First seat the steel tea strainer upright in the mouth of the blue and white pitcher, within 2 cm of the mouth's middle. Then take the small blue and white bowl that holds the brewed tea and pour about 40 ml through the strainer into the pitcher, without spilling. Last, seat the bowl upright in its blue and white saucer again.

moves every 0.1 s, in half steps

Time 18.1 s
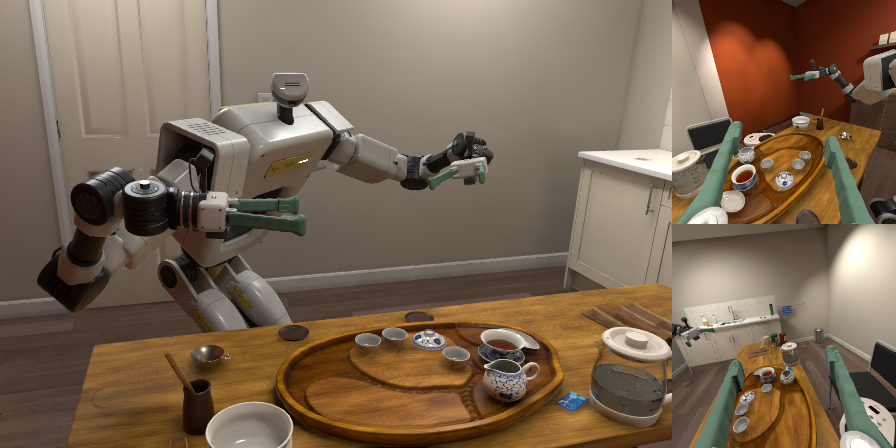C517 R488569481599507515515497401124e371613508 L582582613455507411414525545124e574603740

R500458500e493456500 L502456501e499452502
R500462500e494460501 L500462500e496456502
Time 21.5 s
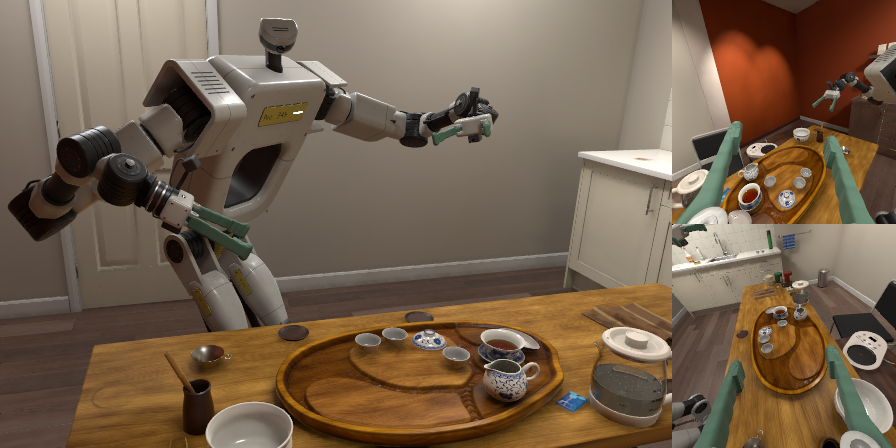C517 R458594509584551515519498402124e343586537 L583551613455507411414525545124e571565742

R457582541497498519500e434438550
R456584543498498518500e444444549
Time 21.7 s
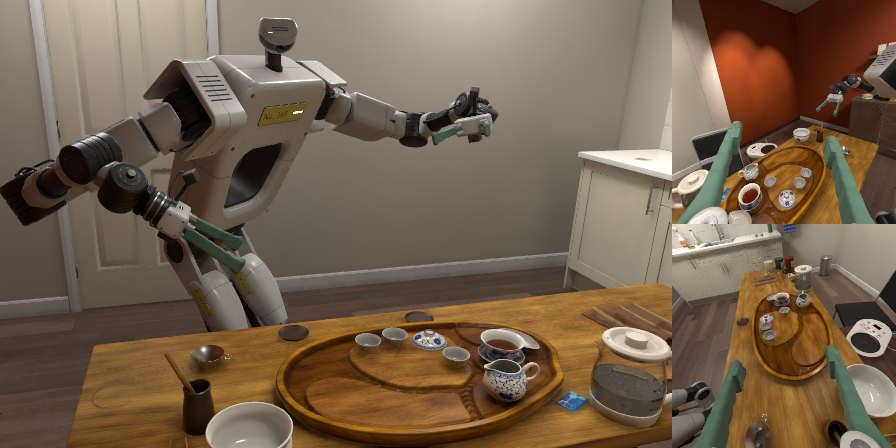C517 R453603513580558515520498402124e336580543 L583551613455507411414525545124e571565742

R455586540498500518500e463474550
R455586540498500518486
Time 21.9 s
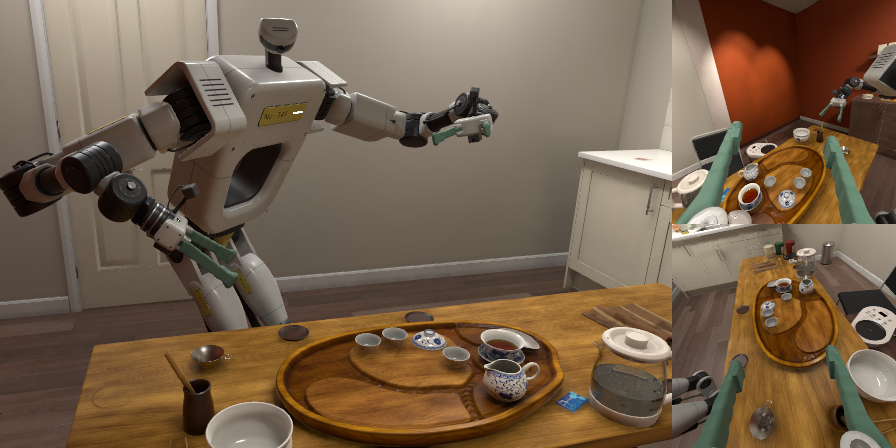C517 R449612518576563515520498402124e332576548 L583551613455507411414525545124e571565742

R455588540498498518500
R457586541496498517500
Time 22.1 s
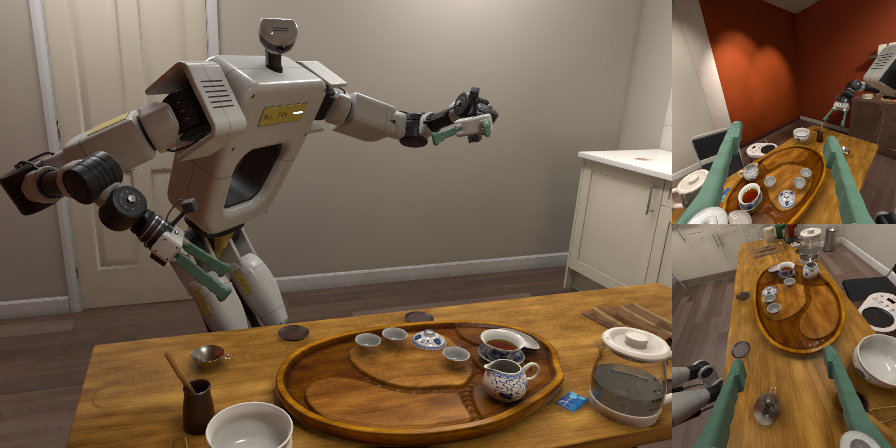C517 R444622522572567515521499402113e330577553 L583551613455507411414525545124e571565742

R458586539496500517500
R458586539497500515500
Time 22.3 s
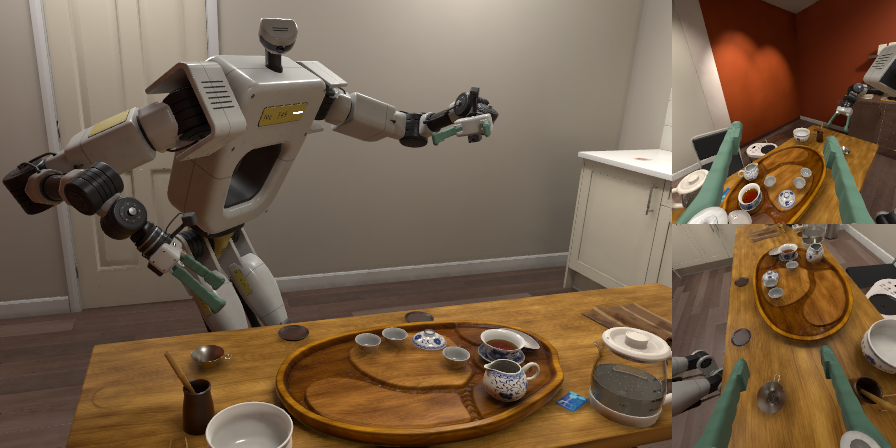C517 R439632527568572514521499402110e329578559 L583551613455507411414525545124e571565742

R458588539497498515500
R458588539497498515500
